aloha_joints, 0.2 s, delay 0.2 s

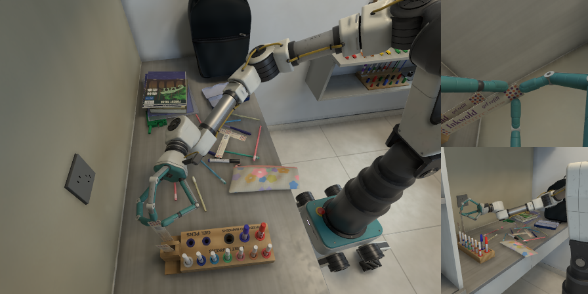R joints 63 33 -82 73 5 34 118, 741 75 223, 33 94 2, 82 -30 49, 22, tips 0 -17 167, 13 8 166, -16 11 168. Torso joints 309. Base. Camera 622 250 697, -12 -60 -79, -97 23 -3
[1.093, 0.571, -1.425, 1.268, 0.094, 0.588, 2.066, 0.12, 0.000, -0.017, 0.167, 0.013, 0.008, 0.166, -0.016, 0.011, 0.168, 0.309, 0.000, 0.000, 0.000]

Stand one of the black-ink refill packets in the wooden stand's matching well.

[1.077, 0.542, -1.412, 1.262, 0.099, 0.563, 2.046, 0.04, 0.000, -0.014, 0.166, 0.013, 0.007, 0.166, -0.012, 0.006, 0.166, 0.309, 0.000, 0.000, 0.000]
